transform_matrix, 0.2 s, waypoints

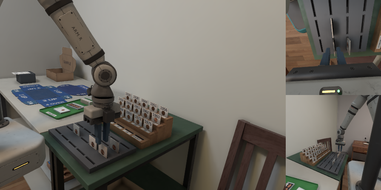R 318 305 900, 0 -1 -100, 23 97 -1, 18. Base. Camera 733 -133 1238, -50 82 -28, 84 54 8
matrix: -0.974 0.225 -0.003 0.318 0.225 0.974 -0.007 0.305 0.001 -0.008 -1.000 0.900; gripper: 0.018
base: 0.000 0.000 0.000

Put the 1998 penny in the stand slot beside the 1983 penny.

matrix: -0.974 0.225 -0.003 0.319 0.225 0.974 -0.007 0.306 0.001 -0.008 -1.000 0.892
base: 0.000 0.000 0.001
